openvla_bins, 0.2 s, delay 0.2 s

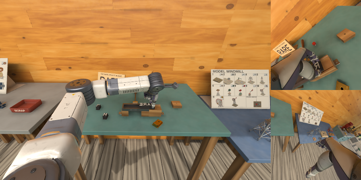R 475 69 190, 0 88 47, 67 -35 65, 96, tips 15 -12 123, 21 106 124, 4 106 125, -13 107 122, -28 104 102. L 105 88 706, 0 88 47, 1 47 -88, 23, tips 15 -26 124, 24 -63 126, 7 -64 125, -11 -43 56, -22 -42 51. Head 42 28. Camera 482, 0 -88 -47

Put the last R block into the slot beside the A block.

128 128 128 128 128 128 255 128 128 128 128 128 128 128 128 128 128 128 128 128 128 128 128 128 128 128 128 128 21 128 136 131 128 123 130 128 124 130 128 128 128 128 128 128 128 128
